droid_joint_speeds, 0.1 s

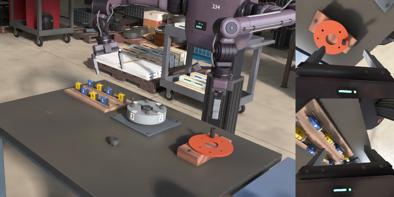R joints 87 75 -91 104 -78 15 59, 432 -313 120, -3 31 -95, -88 45 17, 110. L joints 109 50 -116 87 -79 13 65, 530 313 151, 0 0 -100, -88 -47 0, 110. Torso joints 770. Base. Camera 1679 924 660, -73 -58 -36, -65 76 8

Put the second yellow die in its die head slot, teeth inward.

[0.63, -0.32, -0.59, -0.02, -0.07, -0.11, -0.37, 0.00, 0.01, 0.00, 0.00, 0.01, -0.01, 0.00, 0.00, 0.00, -0.005, 0.000, 0.000, 0.00]
